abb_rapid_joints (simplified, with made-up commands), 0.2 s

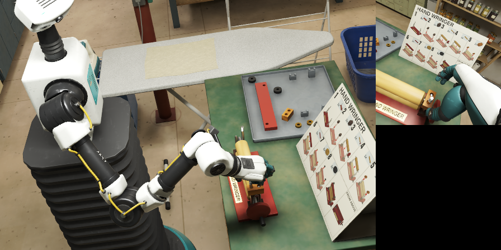R joints 23 28 111 43 -88 16, 525 -278 195, 3 31 -95, 100 8 6, 64, tips 15 7 125, 24 86 126, 6 86 126, -10 40 66, -22 39 60. Torso joints 445. Base. Camera 431 -1245 1291, -5 75 -66, 99 -5 -14
MoveAbsJ [23.1,27.6,110.6,42.8,-87.9,16.4], v10, fine, tool0;
g_MoveTo 64.2;
Set_thumb [15.1,7.2,124.8];
Set_index [23.8,86.4,125.5];
Set_middle [6.1,86.3,125.6];
Set_ring [-10.1,40.3,66.0];
Set_little [-21.8,38.9,59.9];
Set_torso [444.6];
Set_base [0.0,0.0,0.0];

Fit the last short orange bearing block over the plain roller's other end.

MoveAbsJ [23.1,27.5,110.6,42.7,-88.0,16.4], v150, fine, tool0;
g_MoveTo 64.1;
Set_thumb [15.1,6.9,124.8];
Set_index [23.7,86.9,125.5];
Set_ring [-10.1,40.3,66.1];
Set_little [-21.5,39.0,60.0];
Set_base [0.0,-0.5,2.3];
